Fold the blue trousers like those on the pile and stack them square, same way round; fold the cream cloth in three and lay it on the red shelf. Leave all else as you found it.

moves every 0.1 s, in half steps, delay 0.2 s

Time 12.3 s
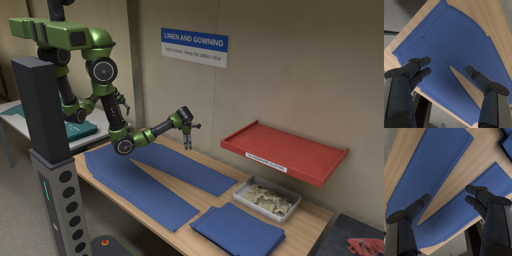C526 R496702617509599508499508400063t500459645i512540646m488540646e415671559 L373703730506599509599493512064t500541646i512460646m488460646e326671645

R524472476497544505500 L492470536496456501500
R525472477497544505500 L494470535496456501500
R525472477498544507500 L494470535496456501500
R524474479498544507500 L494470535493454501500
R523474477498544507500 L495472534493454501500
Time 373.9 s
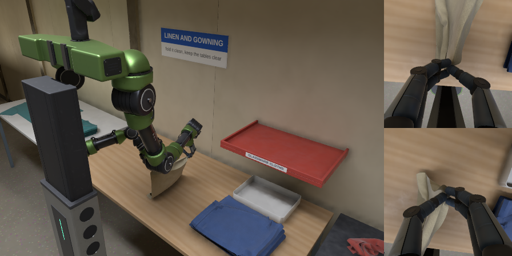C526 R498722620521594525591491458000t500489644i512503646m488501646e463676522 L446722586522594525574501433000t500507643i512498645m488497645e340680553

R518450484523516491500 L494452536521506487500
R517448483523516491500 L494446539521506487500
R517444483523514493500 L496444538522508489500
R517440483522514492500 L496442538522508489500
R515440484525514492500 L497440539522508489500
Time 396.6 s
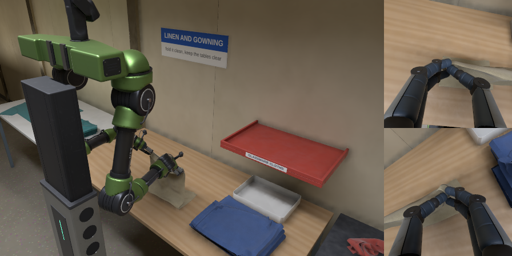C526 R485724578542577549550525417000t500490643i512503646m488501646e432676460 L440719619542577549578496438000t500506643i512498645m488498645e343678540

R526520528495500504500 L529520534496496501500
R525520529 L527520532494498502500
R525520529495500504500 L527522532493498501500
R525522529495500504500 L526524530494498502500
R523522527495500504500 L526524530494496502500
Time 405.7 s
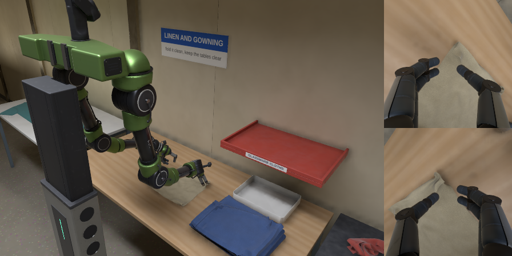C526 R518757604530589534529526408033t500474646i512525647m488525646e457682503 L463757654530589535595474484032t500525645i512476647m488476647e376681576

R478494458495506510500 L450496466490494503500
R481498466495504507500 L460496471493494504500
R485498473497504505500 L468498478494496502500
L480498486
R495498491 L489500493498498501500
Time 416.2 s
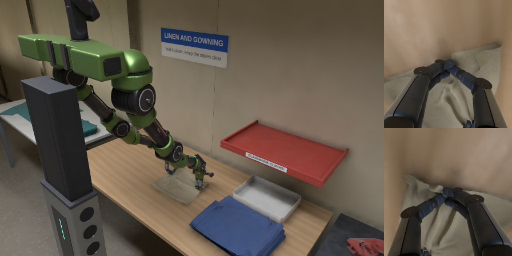C526 R514776610500600501473501404000t500487643i512499644m488499644e474668534 L468776651501600500591500541000t500510644i512503644m488498645e401668597

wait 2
R498504494
L497504497
hold
R499502496
hold
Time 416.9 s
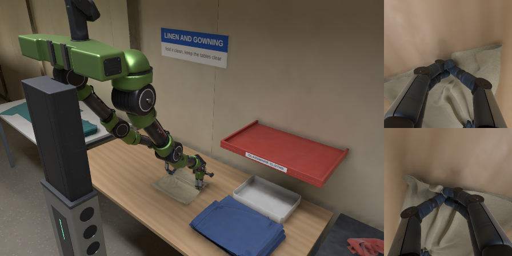C526 R514776610500600501473501404000t500487643i512499644m488499644e474668534 L468776651501600500591499541000t500510644i512503644m488498645e401668597

R499504496
L496502495
hold
hold
hold
R498502494
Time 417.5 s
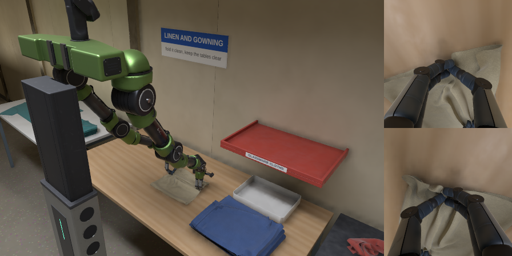C526 R514776610500600501473501404000t500487643i512499644m488499644e474668534 L468776651501600500591499541000t500510644i512503644m488498645e401668596

hold
hold
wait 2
R498494494499498498500 L496496495
R498484494500498497500 L493486495502500499500
R496468493502498496500 L492470494505502496500
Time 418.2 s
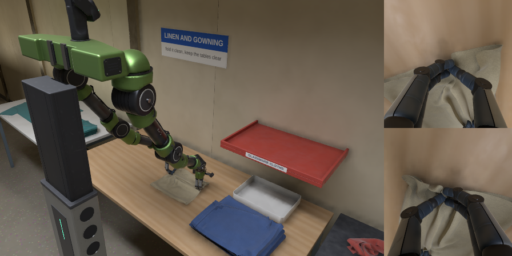C526 R514776610500600500473500404000t500487643i512499644m488499644e473668533 L468776651500600500591500541000t500510644i512503644m488498645e400669596

R495452491506498495500 L489456491506502495500
R491440487508496494500 L490442488508502494500
R490434485508496491500 L488436486509504492500
R488432486509494489500 L487434485512506492500
R488432486511494488500 L487434485513506491500
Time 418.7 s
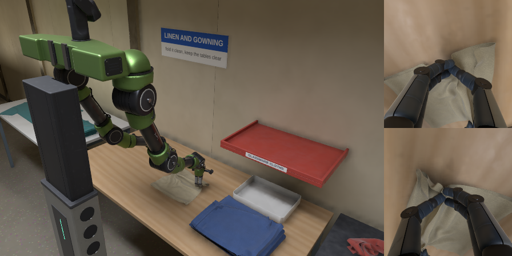C526 R513767608504600504475505403000t500487643i512499644m488499644e466676521 L466767649504600504592495539000t500509644i512503644m488499645e390676587

R487432485512494490500 L487432485513506491500
R487432485512494490500 L487432485513506491500
R486432483512494490500 L487432485512506490500
R486434483511492488500 L486432483512506490500
R486434483511492488500 L486432483511506491500
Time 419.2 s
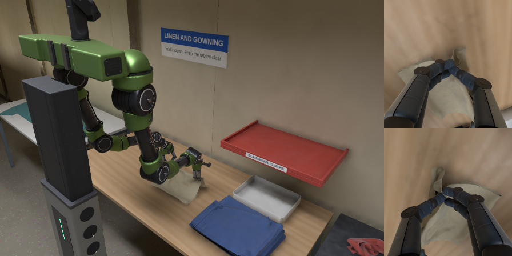C526 R511753606512599513480515403000t500487643i512499644m488499644e458680509 L464753647511598513593485534000t500509644i512503644m488499645e379680576

R487434485511494488500 L487434485512508492500
R487434485509494489500 L488434486513508491500
R488434486509494489500 L488434486513508491500
R488432486511492488500 L487432485513506491500
R488432486511492488500 L487432485513506491500
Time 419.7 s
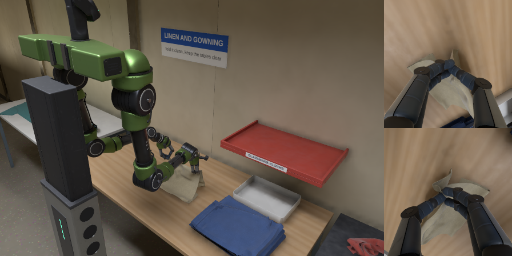C526 R508739603519596521486523404000t500487643i512499644m488499644e453682499 L461739644518596521593476528000t500509644i512503644m488499645e371682569

R487432485511494488500 L487432485513506491500
R488432486511494488500 L488432486513508491500
R488432486510494487500 L488432486515508493500
R488434486510492487500 L488434486515506493500
R488432486510492487500 L488434486513506491500
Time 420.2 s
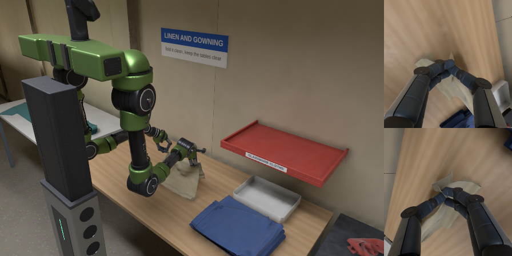C526 R506725600526592529494532405000t500487643i512499644m488499644e448683492 L459725642525592530593468520000t500509644i512503644m488499645e365683563

R488432486511494488500 L488434486513506491500
R488432486511494488500 L488432486512506492500
R488432486509494489500 L488432486513506494500
R488432486508494488500 L490432488513506494500
R490432488508494488500 L490432488513506494500
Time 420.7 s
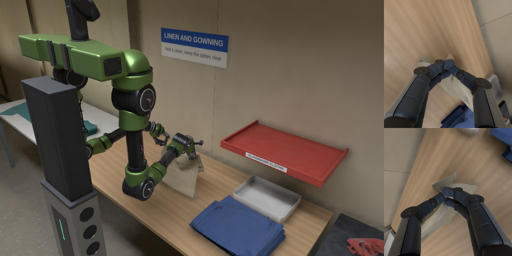C526 R504711598532587537501538408000t500487643i512499644m488499644e445683486 L457711639532587537591461513000t500509644i512503644m488499645e360683559

R490434488508494488500 L490432488513506494500
R490434488508494488500 L490432488513506494500
R490436488507494489500 L490436488512506495500
R490442488507496489500 L491442489512506495500
R492452491506496492500 L492452491509504495500
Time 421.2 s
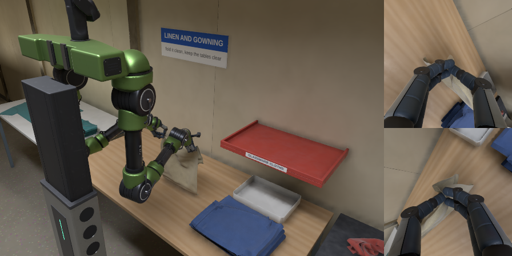C526 R502697596538582543509543410000t500487643i512499644m488499644e443682483 L455697637537582544590457505000t500509644i512503644m488499645e357682556

R495464494 L494464492
R496478495503498497500 L496478495503502497500
R497488497
hold
hold
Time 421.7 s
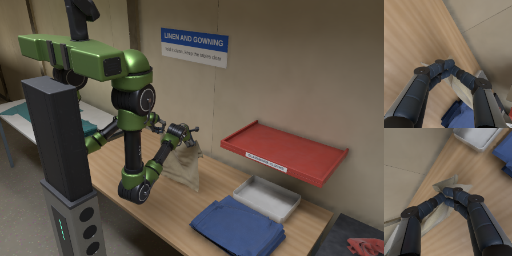C526 R501690595540579546512545412000t500487643i512499644m488499644e443682481 L455690636540579546589454501000t500509644i512503644m488499645e356682555

hold
hold
hold
hold
hold
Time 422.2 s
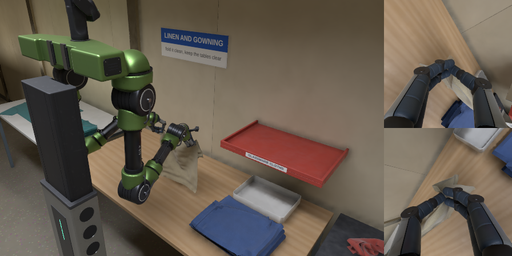C526 R501690595540579546512545412000t500487643i512499644m488499644e443682481 L455690636540579546589454501000t500509644i512503644m488499645e356682555

hold
hold
hold
hold
hold
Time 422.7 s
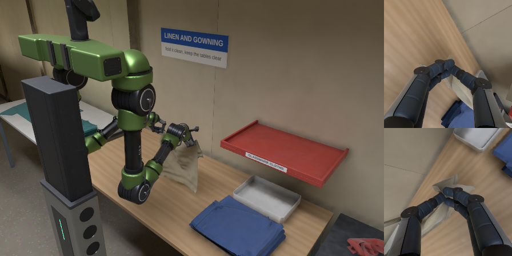C526 R501690595540579546512545412000t500487643i512499644m488499644e443682481 L455690636540579546589454501000t500509644i512503644m488499645e356682555

hold
hold
hold
hold
hold
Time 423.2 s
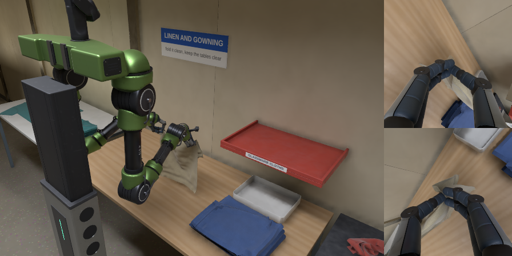C526 R501690595540579546512545412000t500487643i512499644m488499644e443682481 L455690636540579546589454501000t500509644i512503644m488499645e356682555

hold
hold
hold
hold
hold
hold
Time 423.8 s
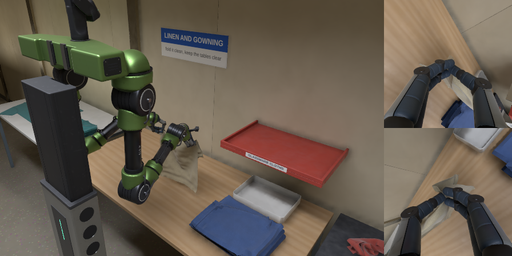C526 R501690595540579546512545412000t500487643i512499644m488499644e443682481 L455690636540579546589454501000t500509644i512503644m488499645e356682555

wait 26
R500498497 L497498500
R503498497 L496498501
L494498502
R505500496502500499500 L493498504503500500500
R503500495 L493498504
R503500495 L493498504
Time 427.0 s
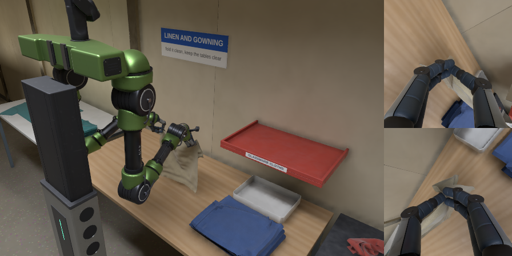C526 R502690595540579546512545412000t500487643i512499644m488499644e443682482 L454690637540579546589454501000t500509644i512503644m488499645e356682555

R502498496
L496500501
R500498497
hold
hold
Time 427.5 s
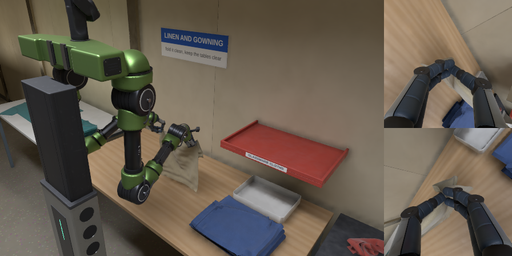C526 R503690594541579547512546412000t500487643i512499644m488499644e443682481 L453690637540579547589454500000t500509644i512503644m488499645e356682555

hold
hold
hold
hold
hold
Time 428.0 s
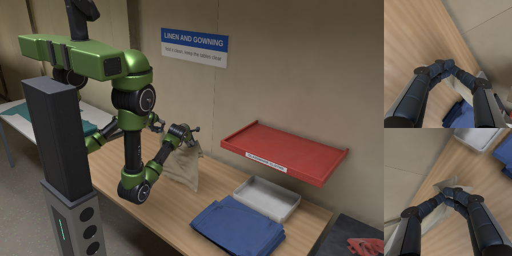C526 R503690594541579547512546412000t500487643i512499644m488499644e442682481 L453690638540579547589454500000t500509644i512503644m488499645e356682555

hold
hold
hold
hold
hold
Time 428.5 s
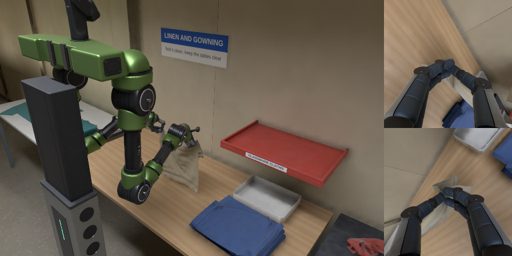C526 R503690594541579547512546412000t500487643i512499644m488499644e442682481 L453690638540579547589454500000t500509644i512503644m488499645e356682555

hold
hold
hold
hold
R499500498
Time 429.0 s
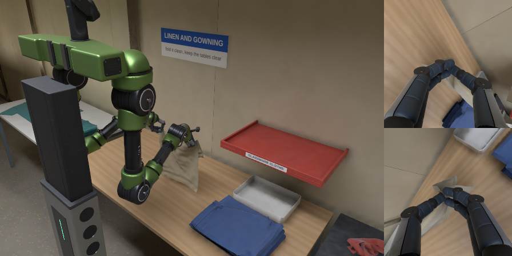C526 R503690594541579547512546412000t500487643i512499644m488499644e442682481 L453690638540579547589454500000t500509644i512503644m488499645e356682555

R497504497498500501500 L497504497
R495512494 L495510494497498500500
R492520491497502505500 L492520491494498502500
R488530486497504505500 L490528488493496504500
R486536483496504508500 L486536483491496505500
R483540480495504510500 L483540480490496503500
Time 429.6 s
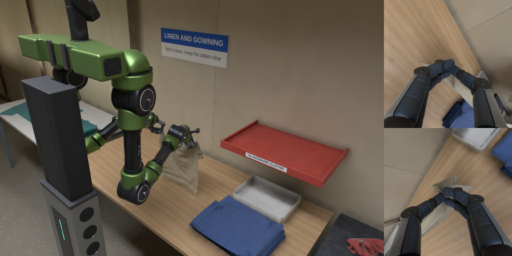C526 R502693593539580545511545411000t500487643i512499644m488499644e442682480 L452693637539580545589455503000t500509644i512503644m488499645e355682554

R482538479493504511500 L482540479488496505500
R481538477491506511500 L481538477488494505500
R478538474491506511500 L479538476488494508500
R477538473491506511500 L478536474488494508500
R475536471492506512500 L475534471488494508500
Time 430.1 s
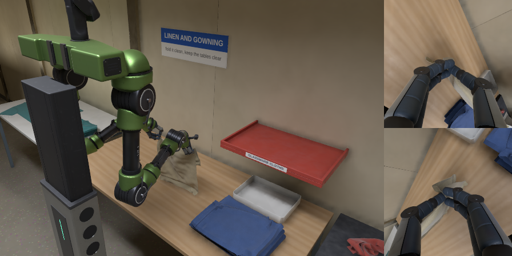C526 R498702589535585539504541409000t500487643i512499644m488499644e440682477 L449702632534585540591459509000t500509644i512503644m488499645e352681551

R475534471492506512500 L474534470487494506500
R474532470492506512500 L474532470487494506500
R474530470492506509500 L474532470488494505500
R474530470492506509500 L474532470490494506500
R474532470492506509500 L474532470490494506500
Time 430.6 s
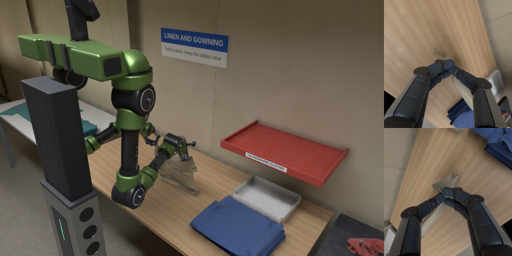C526 R493709583529590533497535406000t500487643i512499644m488499644e439681472 L444709626528590533592465517000t500509644i512503644m488499645e348680548

R474532470492506512500 L474532470488494508500
R475532471492506512500 L474532470487494506500
R475532471491506511500 L475532471488494508500
R475532471489508512500 L475532471487492509500
R475534471489508512500 L475534471485492510500
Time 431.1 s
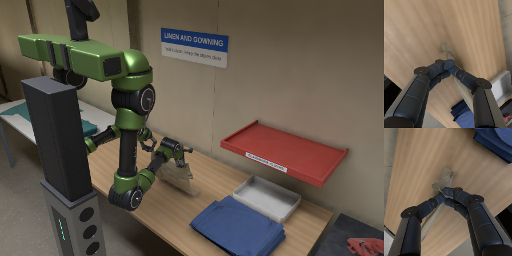C526 R488716577523594526491529405000t500487643i512499644m488499644e437679468 L438716620523594527593471524000t500509644i512503644m488499645e344679545

R475534471488508513500 L475532471485492510500
R475534471488508513500 L475532471485492510500
R475532471488510513500 L475532471485490510500
R474532470488510513500 L475534471485490510500
R475532471488510513500 L475534471486490512500
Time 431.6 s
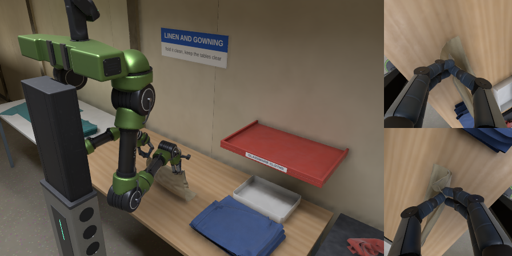C526 R483724571516597517483520404000t500487643i512499644m488499644e437679465 L433723614515597518593480532000t500509644i512503644m488499645e342679544

R475532471488508513500 L475534471486492512500
R475532471488508513500 L474532472485492510500
R478532471486508512500 L475530474485492510500
R482528473489508512500 L476526475487492509500
R486522478491506511500 L482522479489494509500
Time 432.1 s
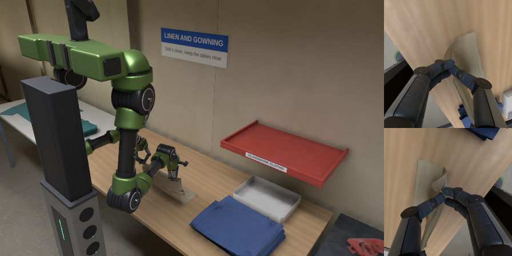C526 R477730565507599508475509404000t500487643i512499644m488499644e437678464 L428731608506599508592491539000t500509644i512503644m488499645e340678544

R490516482494504508500 L486516483492494506500
R492510488 L492510491
hold
R500502497498500501500
hold
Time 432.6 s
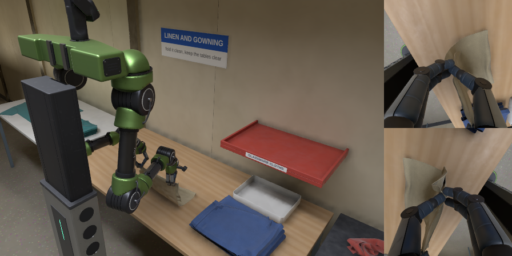C526 R475734562502600503472504404000t500487643i512499644m488499644e437678463 L425734605502600503590497543000t500509644i512503644m488499645e340678544

hold
hold
R499498498
hold
hold
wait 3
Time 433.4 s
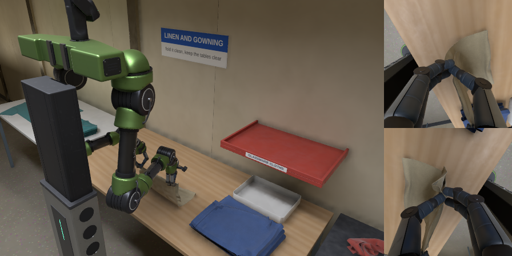C526 R475734562502600503472503404000t500487643i512499644m488499644e437678463 L425734605502600503590497543000t500509644i512504644m488499645e340678544

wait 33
R494502500500498500500 L493502498
R488506502499494498500 L490506498498502501500
R481512506499490498500 L483512499
R477518507497484500500 L479518500498504501500
R475522511498478501500 L476524502497504503500
R476526512497472503500 L478528505497504503500
R485528516495474504500 L486528512495504504500
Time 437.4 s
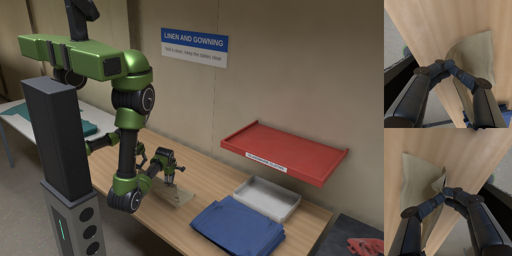C526 R472737563502600501480502402000t500487643i512499644m488499644e438678464 L422737605501600502591498541000t500509644i512503644m488499645e339677542

R497526518494480505500 L497526515495504504500
R511520525494490505500 L508520522494502505500
R521516527494498505500 L518516524
R526510530495502504500 L523512527495500504500
R526510530495504504500 L525510529495500504500
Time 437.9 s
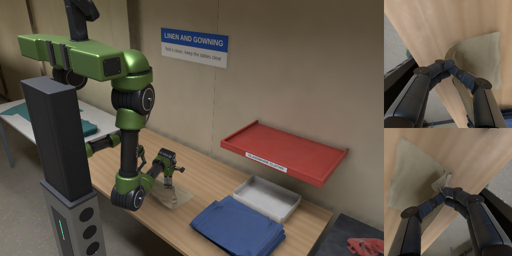C526 R472742567499600497492497400000t500487643i512499644m488499644e440680470 L422742608498600498592502539000t500509644i512503644m488499645e344679544

R527510529495506504500 L525510529495500504500
R527512529497506503500 L526512528495500504500
R526514528497506503500 L525516526495500504500
R525518526495506504500 L525518523495500504500
R526520525495506504500 L524520522495500504500
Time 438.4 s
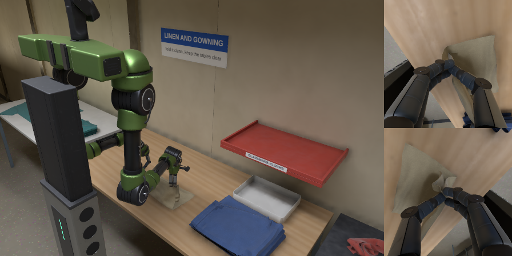C526 R477745573496600495489494401000t500487643i512499644m488499644e443682480 L427745614495600494592507539000t500509644i512503644m488499645e352681551

R527520522495506504500 L525522520495500504500
R525522520494506502500 L524524519495500504500
R525522520494506502500 L524524519495500504500
R525524520494506502500 L524524519495500504500
R524526519497506503500 L524526519
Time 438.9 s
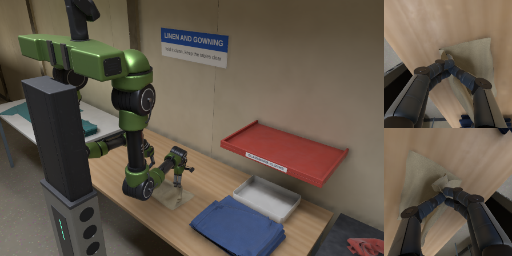C526 R483749578493599491485490402000t500487643i512499644m488499644e447683489 L432750619492599491592511539000t500509644i512503644m488499645e359683558

R525526520497506503500 L524526519495500504500
R524526519497506503500 L524526519
R525524520494506502500 L524524519495500504500
R525524520494506502500 L524526519495500504500
R525524520494506502500 L524524519495500504500
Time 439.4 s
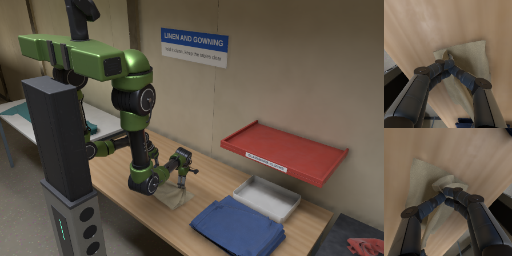C526 R488755583490599488481486403000t500487643i512499644m488499644e451683497 L438756623489599488591515538000t500509644i512503644m488499645e366683564

R525526520495504504500 L522526520495500504500
R524526522495504504500 L522524520495500504500
R522526520495504504500 L522524520495500504500
R522526520495504504500 L522524520495500504500
R522524520494504502500 L521526519495500504500
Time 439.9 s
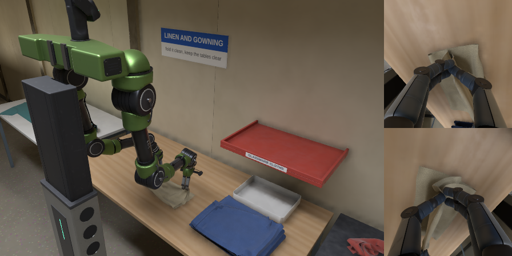C526 R493761587487598484478481404000t500487643i512499644m488499644e456681506 L443761628486598484591519538000t500509644i512503644m488499645e374682572

R521524519 L520524517
R520522517496502501500 L517522517497500503500
R514518514497502503500 L514516514
R512512511 L511512509497500503500
hold
